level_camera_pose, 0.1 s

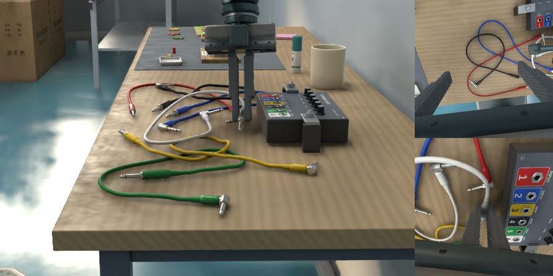R 64 322 1184, 1 93 -37, 99 -7 -14, 11. L 47 86 1461, 0 100 0, 2 0 -100, 128. Camera 351, 0 30 96, 100 0 0
R516580546501593463599493486011 L512522615500600500502500400128

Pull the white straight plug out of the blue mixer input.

R516583546501593462599493487000 L512521615500600500502500400128
